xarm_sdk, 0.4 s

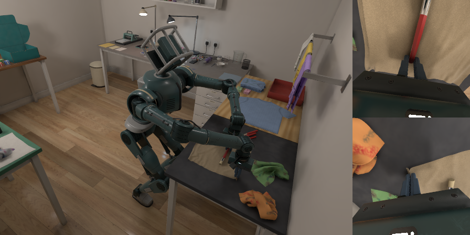R 599 -157 782, 4 3 -100, -100 0 -4, 2. L 498 20 774, 0 0 -100, -100 1 0, 15. Base. Camera 635 -940 1592, -38 73 -57, 86 50 6
right.set_servo_cartesian([598.6, -157.3, 782.1, -177.5, 1.7, -90.1])
right.set_gripper_position(14)
left.set_servo_cartesian([498.3, 19.7, 774.1, 179.9, -0.2, -90.4])
left.set_gripper_position(113)
base.move(0.0, 0.0, 0.0)

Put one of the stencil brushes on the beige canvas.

right.set_gripper_position(0)
left.set_servo_cartesian([498.5, 20.0, 776.9, 180.1, 0.3, -90.4])
left.set_gripper_position(228)
base.move(0.1, 0.1, 0.0)
